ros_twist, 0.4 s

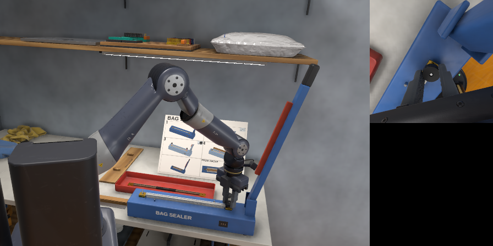R 117 -514 99, 0 1 -100, -93 -38 0, 27. Base. Camera -655 -75 685, 90 -30 -32, -30 -95 5

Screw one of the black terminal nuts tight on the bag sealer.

twist: {linear: {x: 0.000, y: 0.000, z: 0.000}, angular: {x: 0.00, y: 0.00, z: -0.01}}
gripper: {position: 0.042}
cmd_vel: {linear: {x: 0.000, y: 0.000}, angular: {z: 0.000}}
